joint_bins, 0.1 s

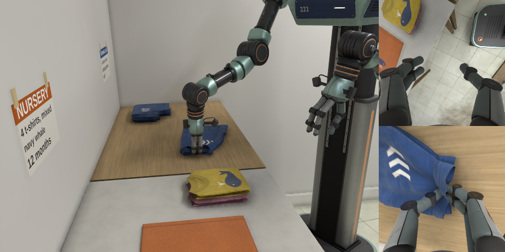R joints 29 -6 47 -15 -82 -54, 526 -218 18, -10 -17 -98, 49 85 -19, 0, tips 0 -6 142, 12 8 144, -12 8 145. L joints -11 6 128 13 -101 5, 397 220 194, 26 -14 -96, -97 1 -26, 71, tips 0 45 146, 12 -43 146, -12 -44 147. Torso joints 871. Base. Camera 1173 711 518, -52 -78 -33, -82 57 -4

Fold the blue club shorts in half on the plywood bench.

128 128 129 128 127 128 0 128 128 128 128 128 128 128 128 128 128 128 128 128 128 128 145 128 128 128 128 128 128 128 128 128 128 128 128 128
